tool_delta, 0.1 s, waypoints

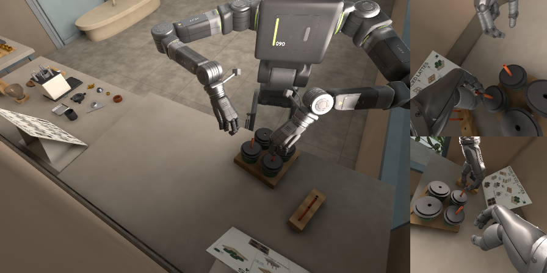R 40 635 547, 0 100 0, 48 -1 -88, 22, tips 15 28 125, 24 65 125, 6 66 125, -10 40 66, -21 39 60. L 206 671 455, -1 100 -5, 88 3 48, 0, tips 15 -40 124, 24 -53 125, 6 -56 125, -10 -40 64, -21 -39 58. Base. Camera 847, -7 78 62, 100 9 0

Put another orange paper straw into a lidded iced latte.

R501500500498500500499t500500500i500500500m500500500r500500500l500500500 L501500521500500500501t500502500i500498500m500498500r500500500l501500500 B500500500
